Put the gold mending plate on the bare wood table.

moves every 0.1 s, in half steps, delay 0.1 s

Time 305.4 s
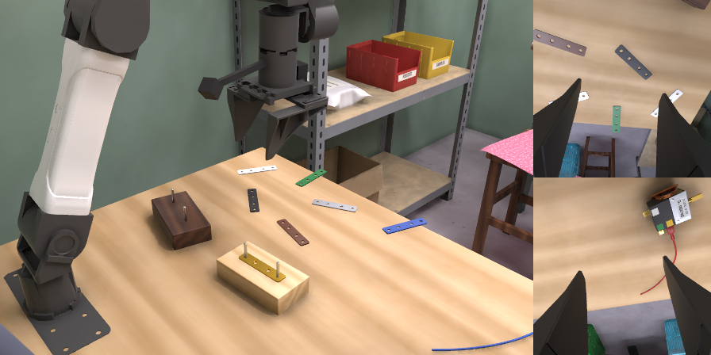C529 R590588328498600499435499576075 L494587440500600499435500576075

hold
L499500494500506500500
L501500484502514500495
L498500468502530500500
L497498445502548498494
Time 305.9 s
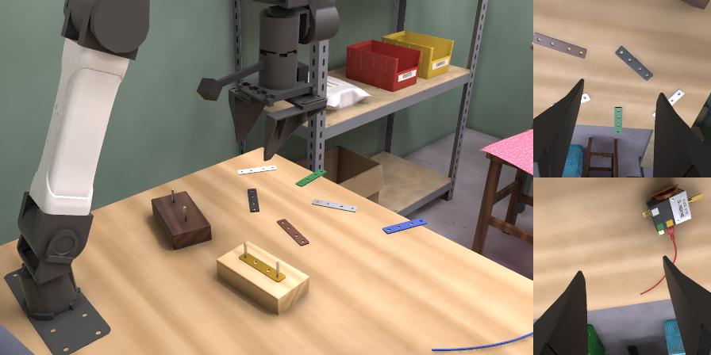C529 R590588328498600499435499576075 L494588439499600499439500579070

L495496425502568498500
L494494409502584498494
L491498396502596498500
L491504387504604499494
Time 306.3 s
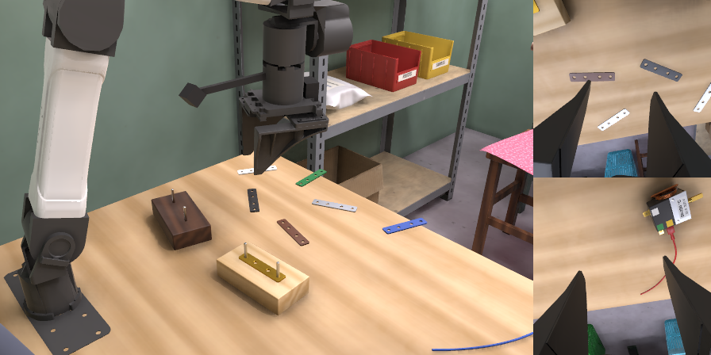C529 R590588328498600499435499576075 L494588426500600499475501597058

L489510386504606499500
L492514389502604500496
L491520404502594500500
L492526420502584498500
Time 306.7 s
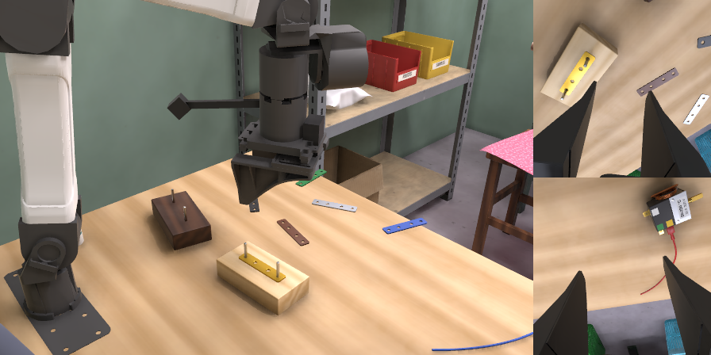C529 R590588328498600499435499576075 L493590407500600500535500594048

L492528442502566498500
L495526464502548498500
L496518482502528500500
hold
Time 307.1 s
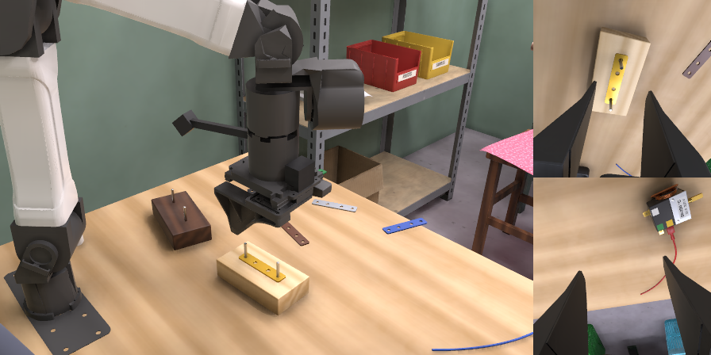C529 R590588328498600499435499576075 L493595397500600500566500575048

L500502498502506498500
L500500500502504498500
hold
L498500500502502500496
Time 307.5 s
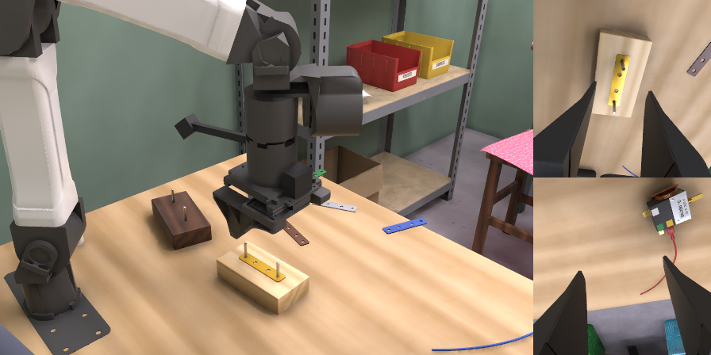C529 R590588328498600499435499576075 L492596397500600500569500572048

L509502492500502498500
L523508483495500497495
L527530480489498498500
L519560484486498501497
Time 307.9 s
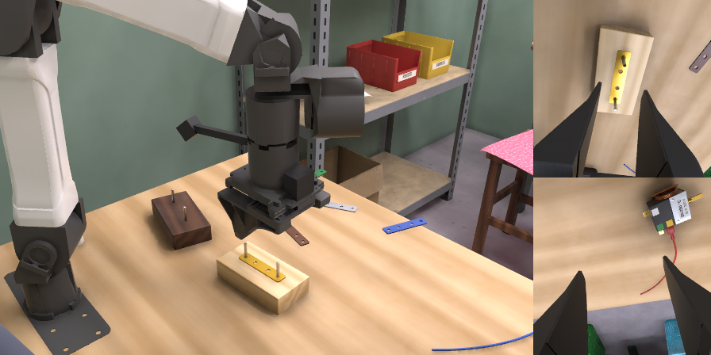C529 R590588328498600499435499576075 L494596395501600498569501572039

L512572489488498500500
L501570494
L496554499
L494540501
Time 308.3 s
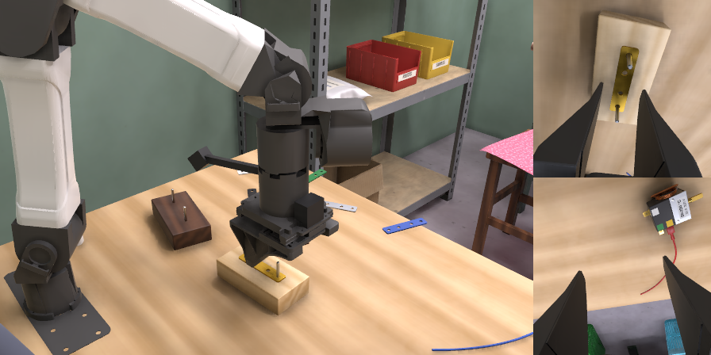C529 R590588328498600499435499576075 L496606393502600493569504573036

L494526501
hold
hold
L496514501497500505472
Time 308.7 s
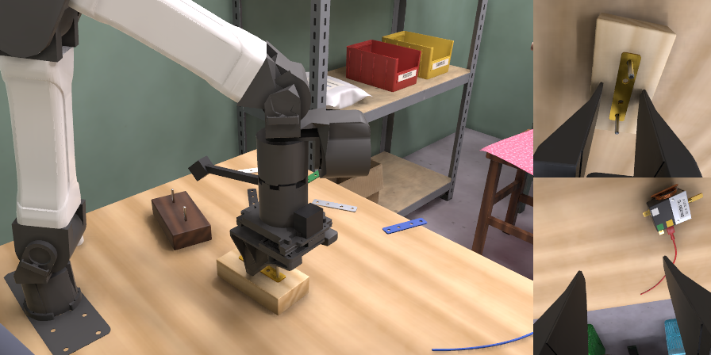C529 R590588328498600499435499576075 L496609393502600493569504573036

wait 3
L498510500498500502500
L500490500500500500500
L504468499500500498500
L504446499
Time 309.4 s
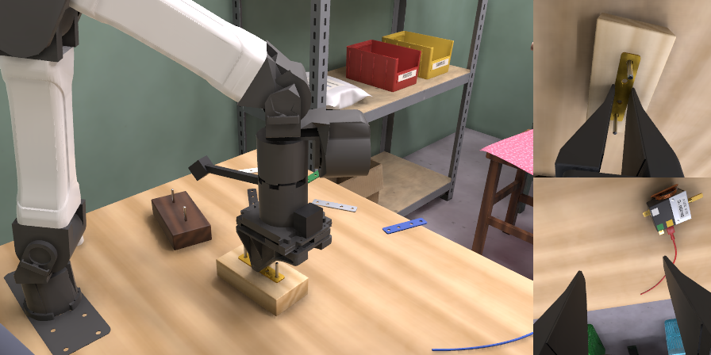C529 R590588328498600499435499576075 L496609393501600492569505572015

L506432501
L506432501
L504444499501500494500
L502464500
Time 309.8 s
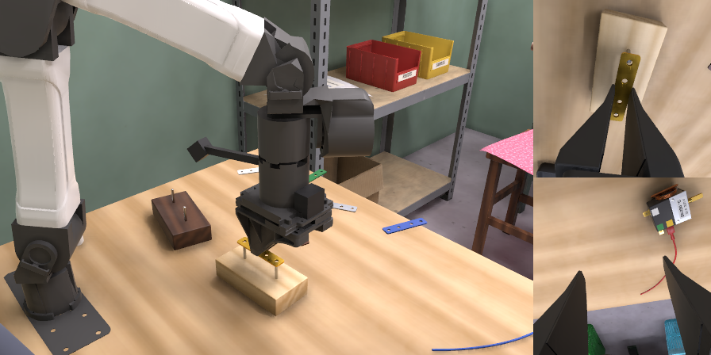C529 R590588328498600499435499576075 L496601393500600492569505572015

hold
hold
hold
L515494505500500498500
L528500509500500500500
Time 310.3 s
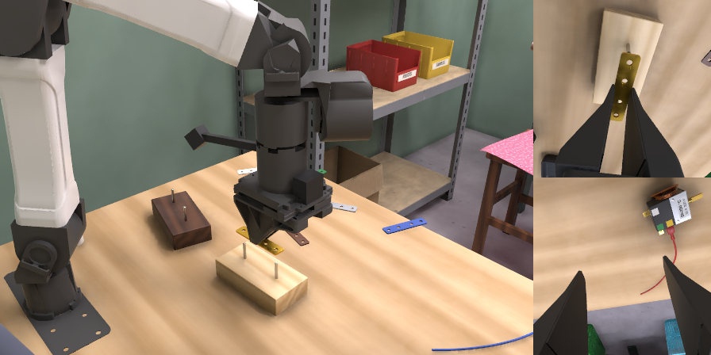C529 R590588328498600499435499576075 L496598393501600492569505572015

L554508515500500502500
L576518521
L597534527502500500500
L606548527502500498500
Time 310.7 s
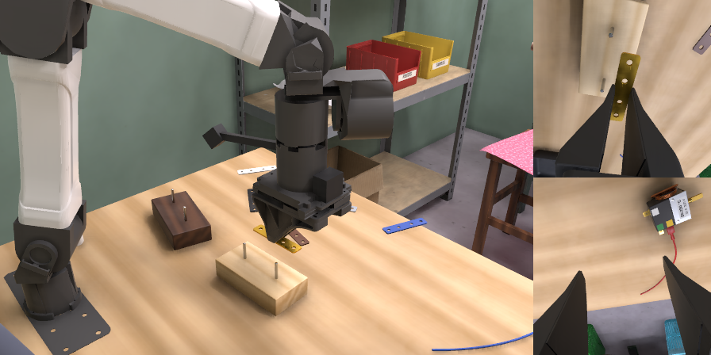C529 R590588328498600499435499576075 L503598395501600492569505572015

L595566526
L572576522502500498500
L538574515502500500500
L514562509500500502500
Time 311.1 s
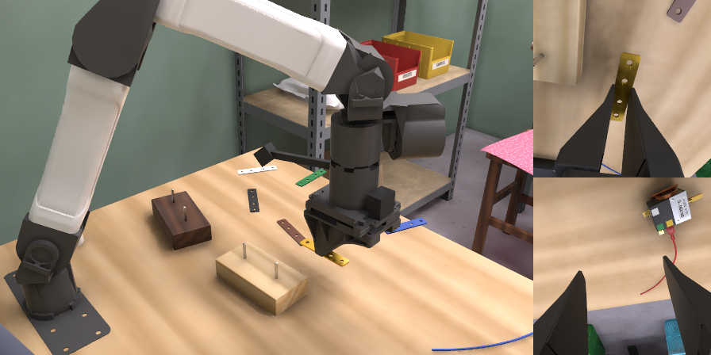C529 R590588328498600499435499576075 L518608399503600493569504573015

L504546507
L495536505
L493526504
hold
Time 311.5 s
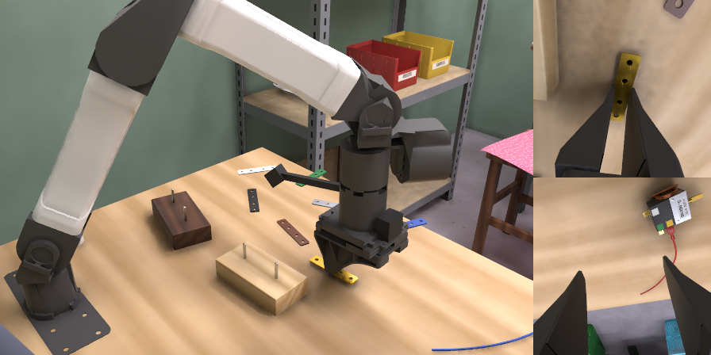C529 R590588328498600499435499576075 L521615399503600493569503573015

hold
L495514503501500504517
hold
hold
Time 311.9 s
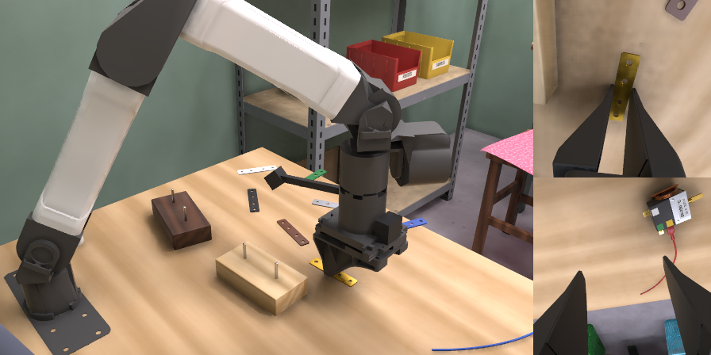C529 R590588328498600499435499576075 L521616400504600494569502572028

hold
L487512497497500507503
L491490498497500505500
L491466498496498503510
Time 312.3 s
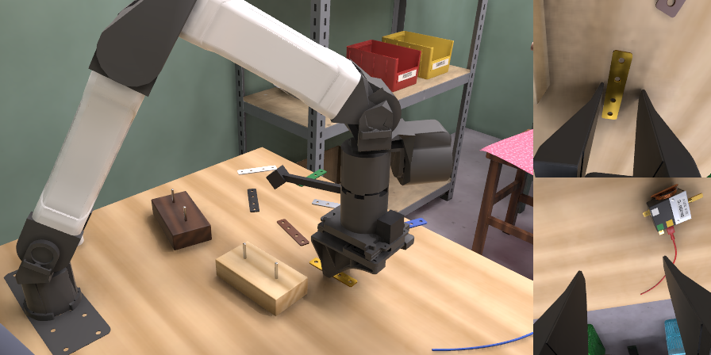C529 R590588328498600499435499576075 L522616400505600495569500572035

L495436497
L502410498499498496519
L508392498
L506390499498498492511
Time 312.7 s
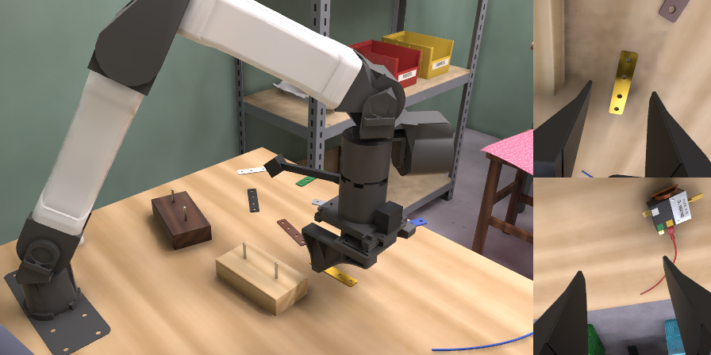C529 R590588328498600499435499576075 L520610400501600494569504572064

L504408499
L502430498
L500456498
hold
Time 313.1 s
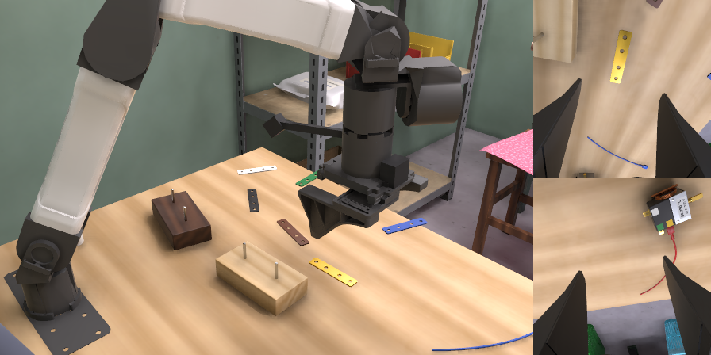C529 R590588328498600499435499576075 L521595400503600494569503573075

L502482498
L504484499499500496500
hold
hold
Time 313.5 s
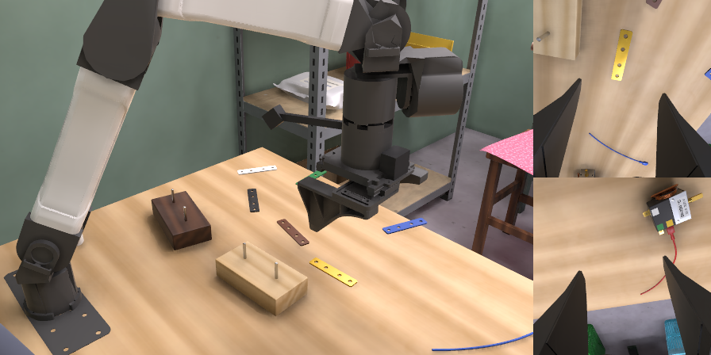C529 R590588328498600499435499576075 L520593400502600494569503573075

hold
hold
hold
hold
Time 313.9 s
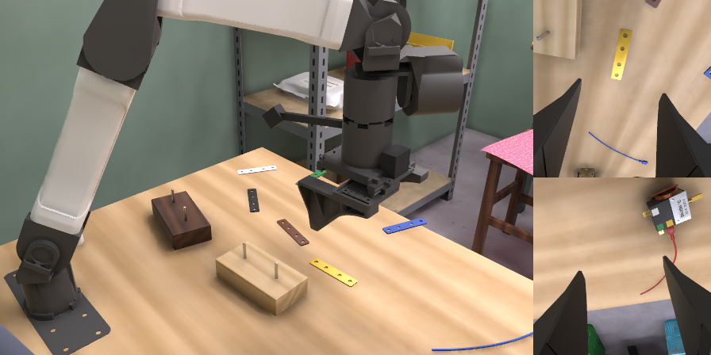C529 R590588328498600499435499576075 L520593400503600494569503573075

hold
hold
hold
hold
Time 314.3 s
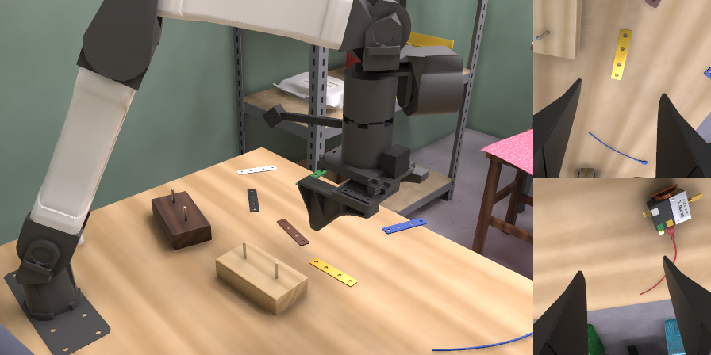C529 R590588328498600499435499576075 L520593400503600494569503573075

hold
hold
hold
hold
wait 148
done
